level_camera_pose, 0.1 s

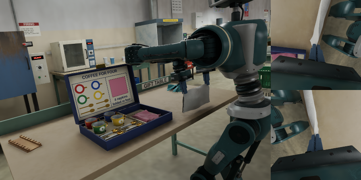R 431 305 1233, 5 98 -17, -63 16 76, 2. L 252 304 1085, 16 98 -8, 64 -16 -75, 2. Base. Camera 449, -2 24 97, 100 10 0
R608576558505598483437516576002 L563576521516598492564484425002 B500500500

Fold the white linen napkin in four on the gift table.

R607577559505598483437516576000 L562577522516598492564484425000
